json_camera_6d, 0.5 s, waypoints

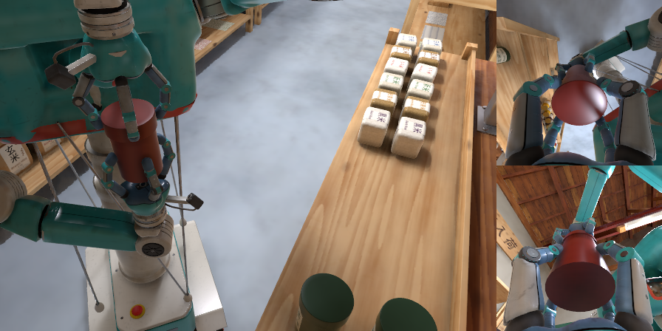R -176 -23 576, 2 -74 -68, -63 -53 56, 60, tips 0 -39 123, 40 0 122, 0 34 122, -33 0 122. L -170 -70 534, -3 74 67, -94 21 -27, 69, tips 0 42 123, 42 0 123, 0 -40 122, -41 0 123. Camera 599, 3 -73 -68
{"right": {"position": [-0.176, -0.023, 0.576], "rotation": [0.774, -0.416, 0.477, -0.633, -0.533, 0.562], "gripper": 0.060, "thumb": [0.000, -0.039, 0.123], "index": [0.040, 0.000, 0.122], "middle": [0.000, 0.034, 0.122], "ring": [-0.033, 0.000, 0.122]}, "left": {"position": [-0.170, -0.070, 0.534], "rotation": [0.341, 0.641, -0.687, -0.940, 0.212, -0.268], "gripper": 0.069, "thumb": [0.000, 0.042, 0.123], "index": [0.042, 0.000, 0.123], "middle": [0.000, -0.040, 0.122], "ring": [-0.041, 0.000, 0.123]}}

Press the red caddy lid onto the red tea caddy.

{"right": {"position": [-0.175, -0.026, 0.574], "rotation": [0.775, -0.414, 0.478, -0.632, -0.533, 0.562], "gripper": 0.046, "thumb": [0.000, -0.013, 0.113], "index": [0.002, 0.000, 0.107], "middle": [0.000, -0.001, 0.106], "ring": [0.000, 0.000, 0.106]}, "left": {"position": [-0.171, -0.076, 0.528], "rotation": [0.341, 0.643, -0.686, -0.940, 0.211, -0.269], "gripper": 0.054, "thumb": [0.000, 0.015, 0.115], "index": [0.004, -0.004, 0.108], "middle": [0.000, -0.002, 0.107], "ring": [-0.003, -0.004, 0.108]}}
